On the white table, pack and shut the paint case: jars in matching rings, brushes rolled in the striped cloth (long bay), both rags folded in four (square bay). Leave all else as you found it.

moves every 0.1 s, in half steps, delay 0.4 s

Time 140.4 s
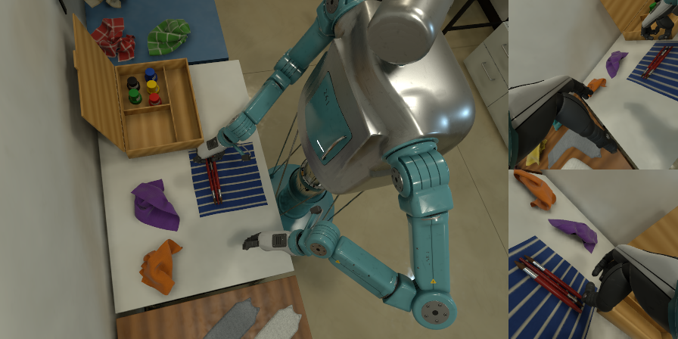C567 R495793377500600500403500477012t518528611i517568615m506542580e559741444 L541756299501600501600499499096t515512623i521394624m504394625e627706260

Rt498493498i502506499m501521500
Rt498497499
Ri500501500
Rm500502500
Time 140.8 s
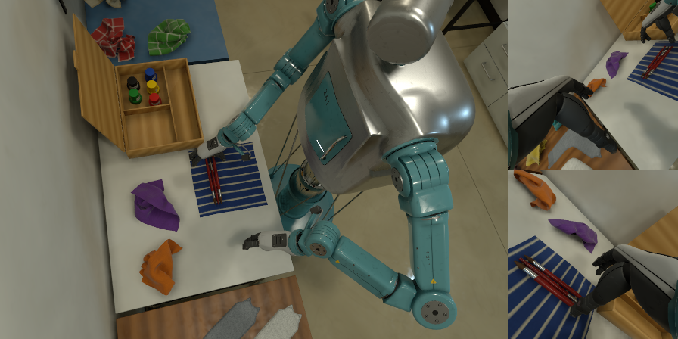C567 R495793377500600500403500477094t517491624i521603625m504596626e559741444 L541756299501600501600499499096t515512623i521394624m504394625e627706260

R497500501t500505501i500490501m500494500 L497504503t500496501i500505501m500505500
R497500503t500511501i500488501m500488500 L489510511500498500500t500490501i500510501m500511500
R495500507t500516501i500488500m500488500 L479518520500496500500t500489501i500512501m500512500
R492500510t500514500i500489500m500488500 L470526527500496500500t500488500i500512500m500512500
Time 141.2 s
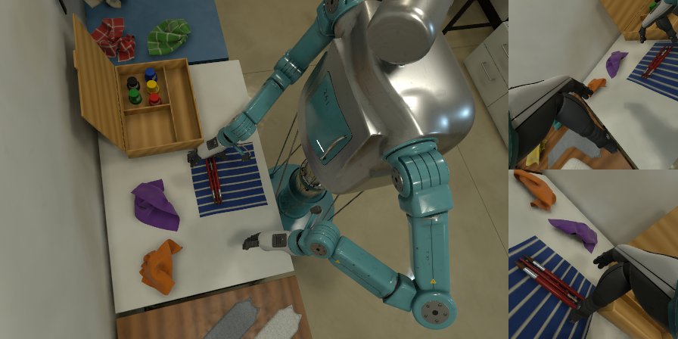C567 R495793377500600500403500477096t515488623i521606624m504607625e559741444 L541756299501600501600499499096t515512623i521394624m504394625e627706260

R491500512t500512500i500487500m500488500 L466530532500496500500t500488500i500511500m500512500
R491500512t500513500i500487500m500488500 L466532534500494500500t500488500i500511500m500512500
R491500512t500514500i500488500m500488500 L466530534499494502500t500487500i500511500m500512500
R491500512t500512500i500488500m500488500 L466530534499494502500t500488500i500511500m500512500
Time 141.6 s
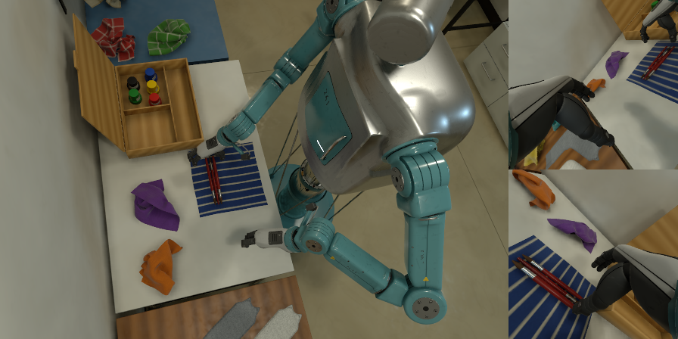C567 R494793378500600500403500477071t515505624i521590625m504592625e559741444 L536760303501600501600499501075t515499624i521409626m504408625e624714265

R491500512500498500500t500510500i500490500m500488500 L466530534t500489500i500512500m500512500
R491500512t500503500i500495500m500493500 L466532534500496500500t500490500i500507500m500507500
R491500512t500502500i500497500m500495500 L466532534500494500500t500496500i500506500m500505500
R491500512t500503500m500497500 L467530535500494500500t500497500m500503500
